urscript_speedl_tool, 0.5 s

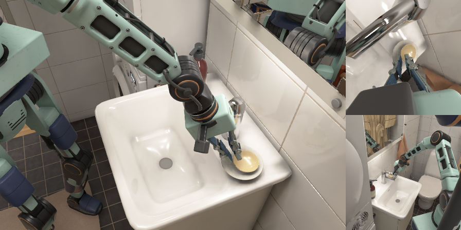R 148 612 438, 45 89 2, 89 -45 3, 12. Camera 1520, 0 73 68, 100 0 0

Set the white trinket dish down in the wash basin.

speedl(in_tool([0.001, 0.024, -0.009, 0.25, 0.06, 0.38]), a=5)
rq_move(116)
